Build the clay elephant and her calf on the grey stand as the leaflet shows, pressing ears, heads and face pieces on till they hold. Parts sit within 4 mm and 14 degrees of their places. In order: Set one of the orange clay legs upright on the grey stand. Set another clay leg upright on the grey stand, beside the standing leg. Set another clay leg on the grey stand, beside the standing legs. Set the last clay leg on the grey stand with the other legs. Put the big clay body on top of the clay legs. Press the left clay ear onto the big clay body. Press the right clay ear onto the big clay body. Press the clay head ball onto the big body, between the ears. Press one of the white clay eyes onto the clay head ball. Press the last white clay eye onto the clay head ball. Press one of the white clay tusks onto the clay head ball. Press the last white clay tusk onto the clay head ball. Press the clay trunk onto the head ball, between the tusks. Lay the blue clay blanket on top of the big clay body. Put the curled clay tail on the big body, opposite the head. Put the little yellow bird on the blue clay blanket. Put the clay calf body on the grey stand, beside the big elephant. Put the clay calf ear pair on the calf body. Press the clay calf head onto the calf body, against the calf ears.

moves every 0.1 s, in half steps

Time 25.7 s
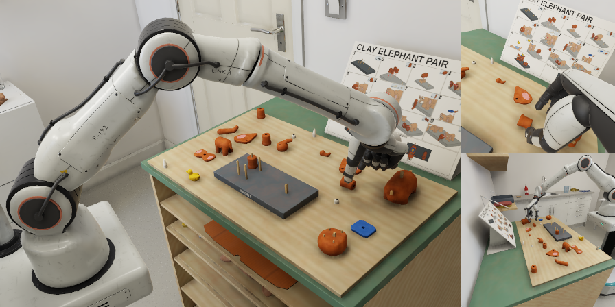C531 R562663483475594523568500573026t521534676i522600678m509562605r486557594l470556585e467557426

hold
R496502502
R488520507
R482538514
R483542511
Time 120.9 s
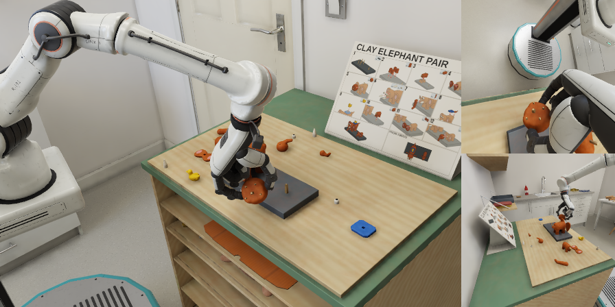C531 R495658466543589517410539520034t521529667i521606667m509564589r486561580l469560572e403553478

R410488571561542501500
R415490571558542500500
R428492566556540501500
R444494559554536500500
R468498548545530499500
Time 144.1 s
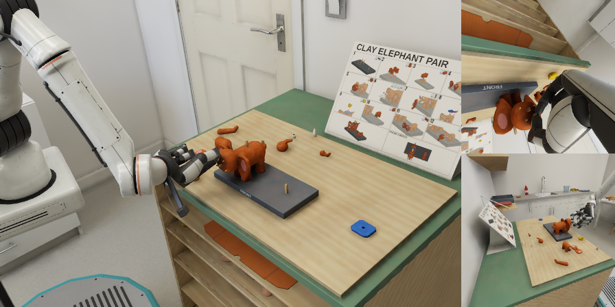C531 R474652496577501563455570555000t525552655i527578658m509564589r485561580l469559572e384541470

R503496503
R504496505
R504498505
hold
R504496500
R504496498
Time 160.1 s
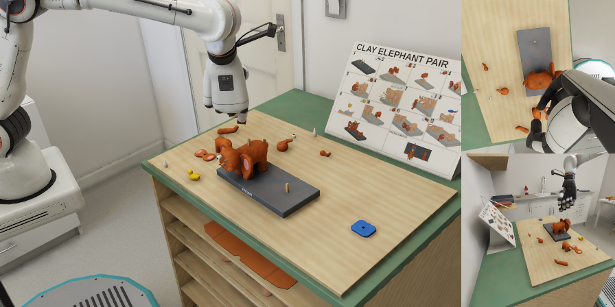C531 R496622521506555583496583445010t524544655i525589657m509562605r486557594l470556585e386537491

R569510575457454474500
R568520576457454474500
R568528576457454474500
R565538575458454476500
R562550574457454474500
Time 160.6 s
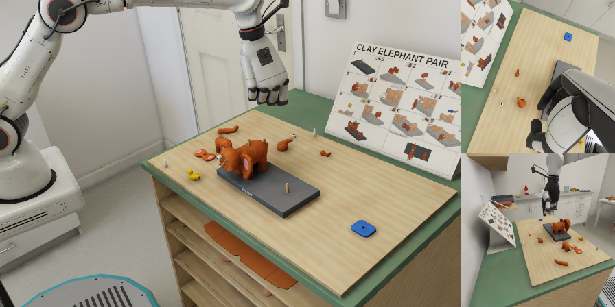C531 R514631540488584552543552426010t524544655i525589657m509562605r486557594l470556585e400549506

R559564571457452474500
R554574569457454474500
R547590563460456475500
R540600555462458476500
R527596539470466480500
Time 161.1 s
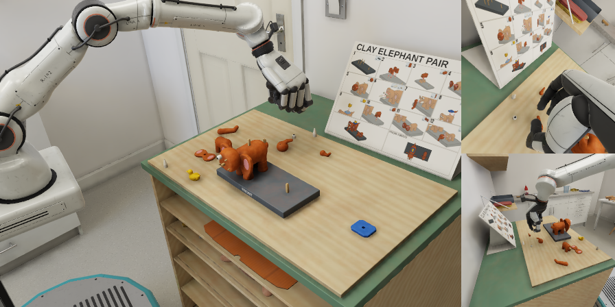C531 R527654555492599512579513440010t524544655i525589657m509562605r486557594l470556585e409564522

R514586524478474483500
R505570511484482487500
R502554504490488491500
R498530501
hold
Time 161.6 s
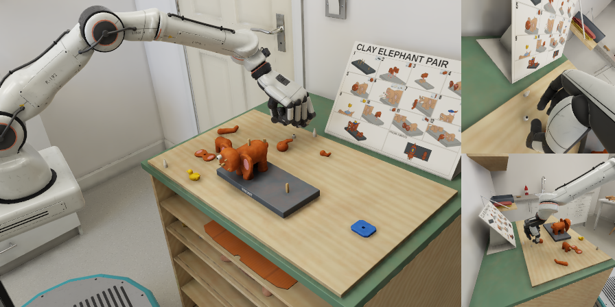C531 R529669557499600500587501451010t524544655i525589657m509562605r486557594l470556585e410569527

hold
hold
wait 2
R498498496
R500498496
hold
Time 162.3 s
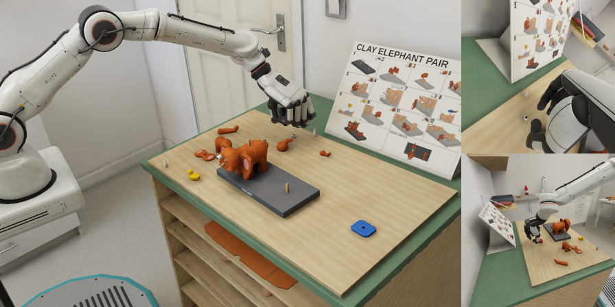C531 R529669557499600500587501450010t524544655i525589657m509562605r486557594l470556585e410568527

hold
R497498499
hold
R501510502499500498500
R504532509
R505544511
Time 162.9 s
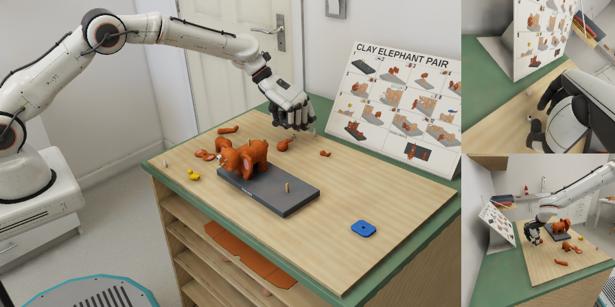C531 R530673558500600500587500450010t524544655i525589657m509562605r486557594l470556585e411571528

R505538507499500498500
R501526502
R497516499
R499510498
hold
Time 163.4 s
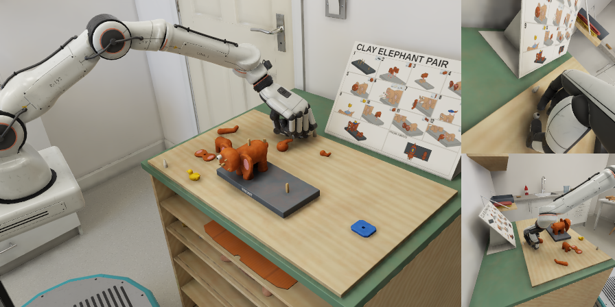C531 R531679558500600500587499450010t524544655i525589657m509562605r486557594l470556585e413575529

hold
R497496499
hold
Rt500505500i501495500
R499498498501502502500
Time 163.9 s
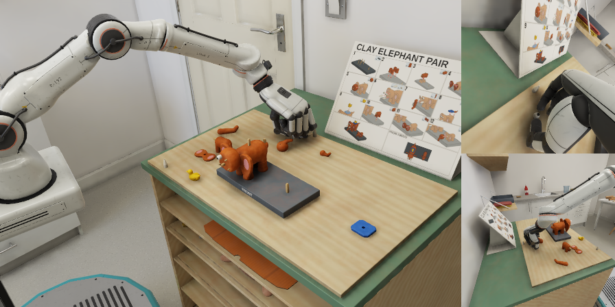C531 R531679558500600500587500450007t524546655i525587657m509562605r486557594l470556585e413575529

Ri500495500
Rt500503500i500495500
R497496499i500495500
Rt500503500i501495500
Rt500503500i501495500
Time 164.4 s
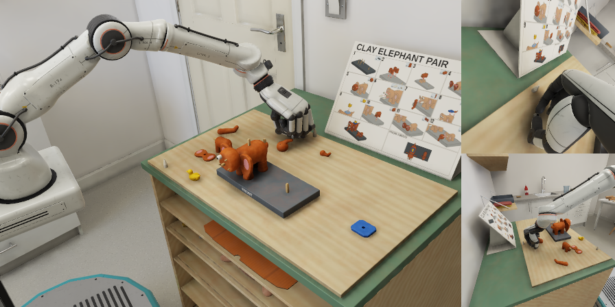C531 R531679558500600500586500450000t524551655i526580657m509562605r486557594l470556585e413575529

Rt500504500i501495500
Rt500499500i500498500
Rt500502498i500497498m500500499r500500499l500500499
Rt500503497i500497497m500500497r500501497l500500497
Rt501505498i501496498m500500495r500500496l500500496
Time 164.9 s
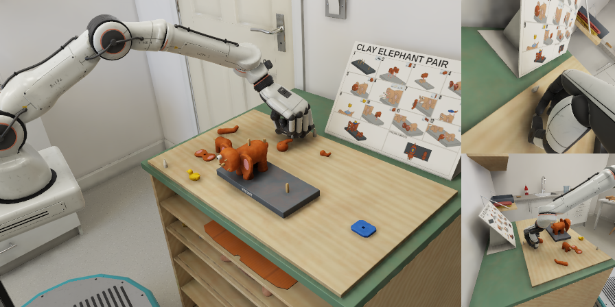C531 R531679558500600500586500449000t524551654i526578657m509562603r486557592l470556583e413575529

Rt501506498r500500496
R499488498i501495498m500500495r500500496l501501496
R499472498t501506498i501494497m500500496r500501496
R496452495504504500500t501507497i501493496m500500496r500501496l501501497
R492434490511510500500m500500496r499501497l500501497
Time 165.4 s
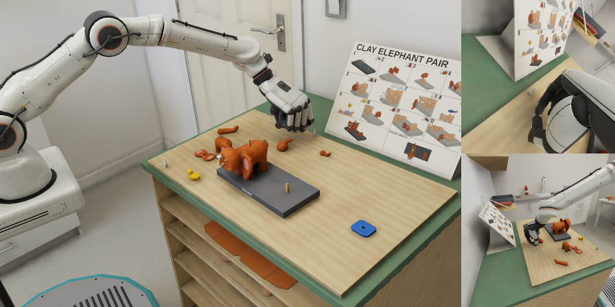C531 R530672558500600502585501448000t524552655i526578657m509562596r486558586l470557578e412572528

R486416482520516501500t501508496i501492496m500501496r499501497l500501497
R477400470529522501500t501509496m500501496r499501497l500501497
R467394455536528503500i502491495m500501497r500501497l500501497
R456396440541532505500t501510496m500500497r500501497
R445404429545536505500i502490495r500502498l500501498
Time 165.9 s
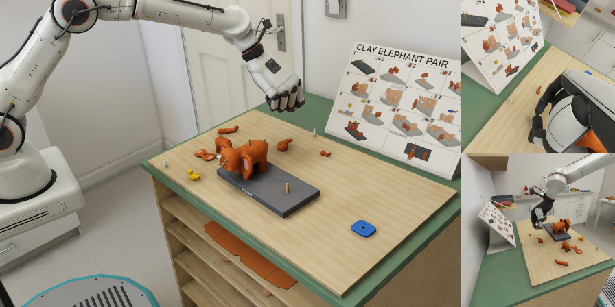C531 R522646549504595532570521432000t524552655i527578657m510563591r486559581l469559574e401552517

R435414420548538506500m500500498r500502498
R428426413552540505500
R425440410552542507500
R420454405554542506500
R419466406554542506500
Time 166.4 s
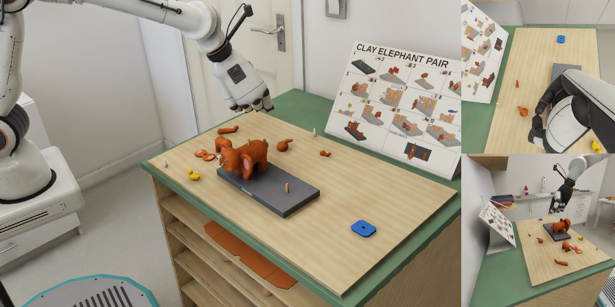C531 R504628527522569569540558429000t524552655i526578658m510564589r486561580l469559573e377533499

R416478405554544506500
R416490405554542506500
R417506406554542506500
R417520408554542506500
R420540414554542504500
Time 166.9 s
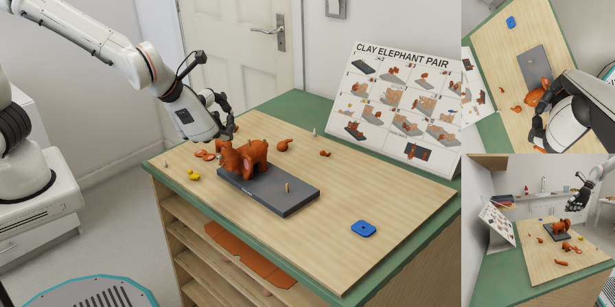C531 R484627503551531580513589457000t524552655i526578658m510564589r486561580l469559573e357527491

R423558417554542504500
R437578430549540504500
R458592450545536504500t501507497i501493496r499501499
R479594474536528503500t501508496i501492495
R495580493525522503500t501507497i501493496
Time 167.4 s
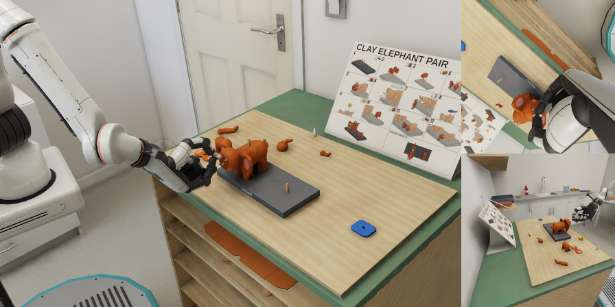C531 R473647488575502566502600495000t524552655i526578658m510564589r485561580l469559572e365530482

R507556508514514503500t501508496i502492495
R515530516505506502500t501509496i502491495
R514510514501502502500t501510495i502490494
R506502509
Rt501509496i501492495
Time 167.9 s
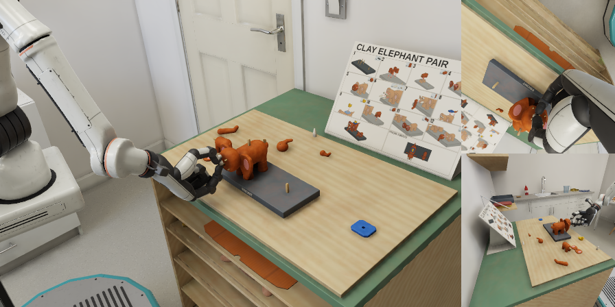C531 R476653490578499562501600500000t524552655i526578658m510564589r485561580l469559572e373533479

Rt501506497i501494497
Rt501505498i501495497
hold
Rm500500501r500500501
R501498502
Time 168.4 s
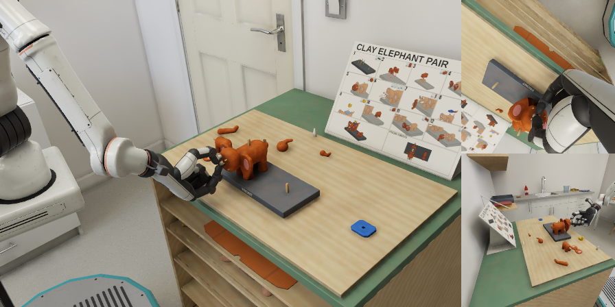C531 R476653490578500562501600499000t524552655i526578657m510564590r485561580l469559573e373533479

R500498504
hold
R498500501
hold
hold
R503500503501498502500
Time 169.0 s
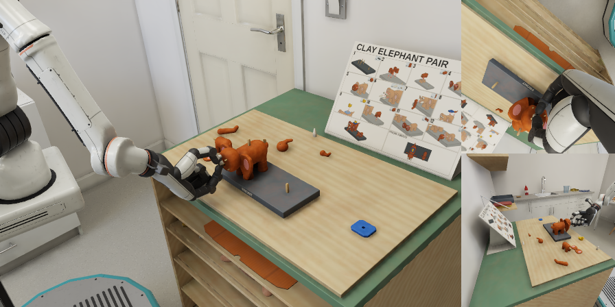C531 R476653491578500562501600499000t524552655i526578657m510564590r486561580l469559573e373533479

R508500503503496503500
R509500505
R507498506
R507498508
R507498508
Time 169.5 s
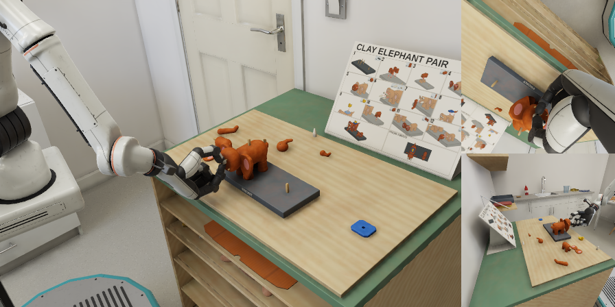C531 R478653492577500564500600501000t524552655i526578657m510564590r486561580l469559573e375534479

R498498501t500506498i501494497r500500499
Rt501506498i502493497
Rm500500499
Rt501506497i501493496
hold
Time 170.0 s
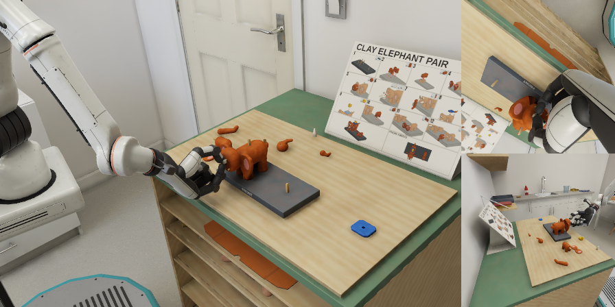C531 R478653492577500564500600501000t524552655i526578658m510564589r486561580l469559572e375534479

hold
hold
R501500502
R503500503
R504500505
Rt501508497i501493496
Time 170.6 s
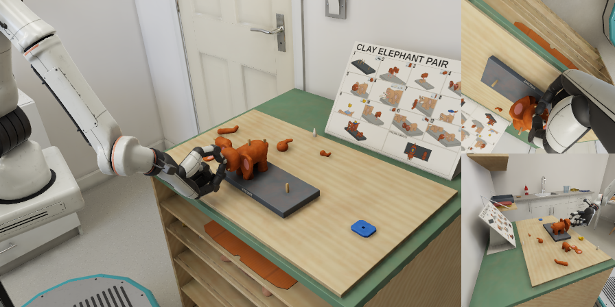C531 R479653492577500564500600501000t524552655i526578657m510563589r486561580l469559572e375534479

Ri502492496
R501500502t501509496
Rt501510496i502491495
R503500503
hold
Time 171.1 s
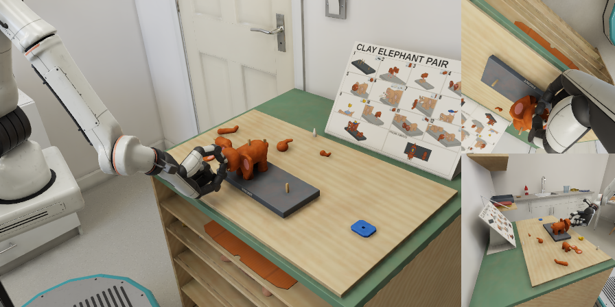C531 R479653493577500564500600501000t524552655i527577657m510563589r486561580l469559572e375534479

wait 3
R501500502
hold
R500502500
R498502501
R499500503
R502500504
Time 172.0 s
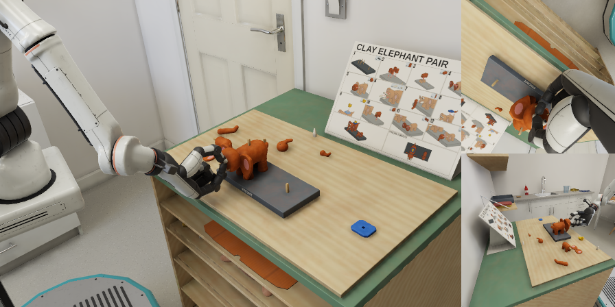C531 R479653493577500564500600501000t524552655i526577657m510563589r486561580l469559572e375534479

hold
R503500503
R504500505
R504498505
R505498507
R504500505
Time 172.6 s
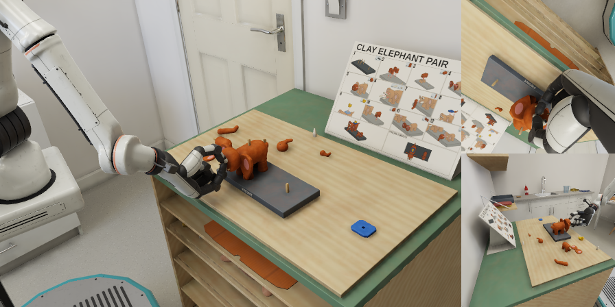C531 R479653493577500564500600501000t524552655i526578657m510563589r486561580l469559572e375534479

R502498504
R502496504
hold
R504496505
hold
R506498504
R506496504
R504496500
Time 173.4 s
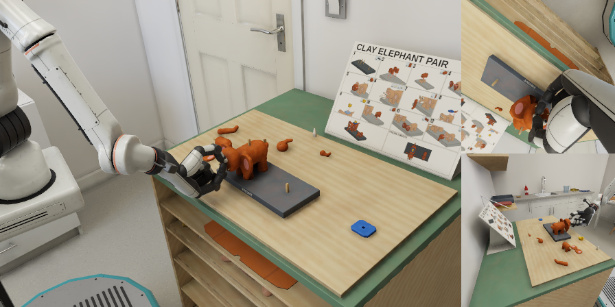C531 R479653493577500564499600501000t524552655i526578657m510563589r486561580l469559572e375534479

hold
R505498502
R504498505
R507498506
R506498504
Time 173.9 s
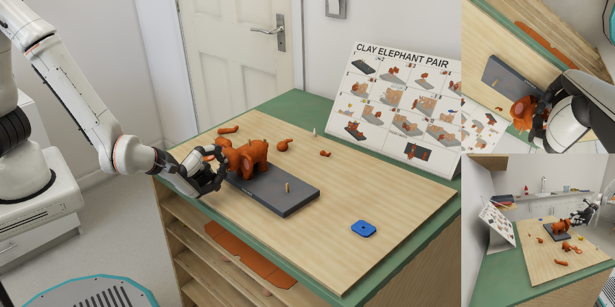C531 R479653493577500564500600501000t524552655i526578657m510563589r486561580l469559572e375534479

R505498502
R503500501
hold
R504498505
hold
R507498506
R506498504
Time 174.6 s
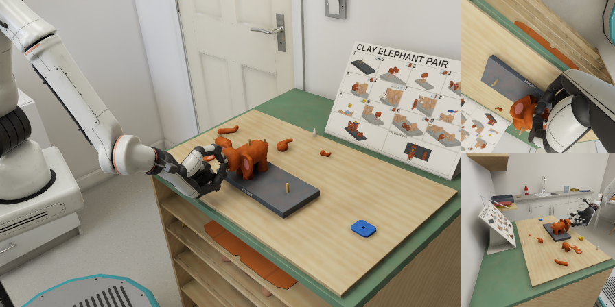C531 R479653493577500564500600501000t524552655i526578657m510563589r486561580l469559572e375534479

R503502501
R503500501
R503498503
R504498505
R505498507
Rt503510496
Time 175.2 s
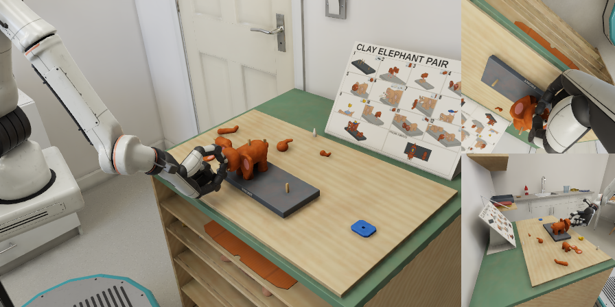C531 R479653493577500564500600501000t524552655i526578657m510563589r486561580l469559572e375534479

R504500505
R502502504
hold
R501504502
R499502503
